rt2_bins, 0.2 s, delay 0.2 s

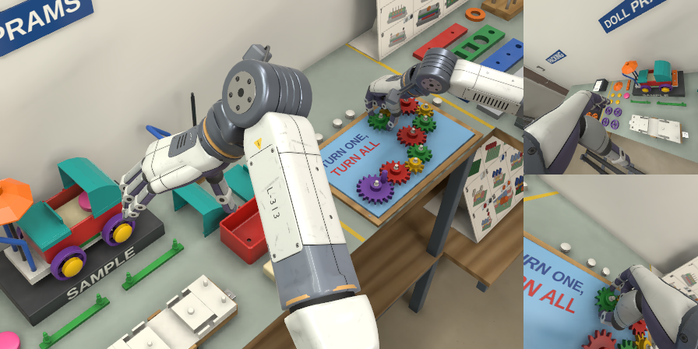R 304 -621 27, 0 0 -100, 70 -71 0, 26, tips 15 18 124, 15 73 125, 6 45 63, -10 43 56, -22 42 51. L 625 -2 420, 0 0 -100, -100 0 0, 96, tips 15 12 123, 21 -106 124, 4 -106 125, -13 -107 122, -28 -104 102. Base. Camera 484 548 1074, 5 -68 -73, -100 -9 1

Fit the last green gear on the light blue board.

0 128 128 129 128 128 128 183 128 121 129 127 135 129 128 128 128 128 128 128 128 128 128 128 128 128 128 128 128 0 128 128 128 128 128 128 128 128 128 128 128 128 128 128 128 128 128 128
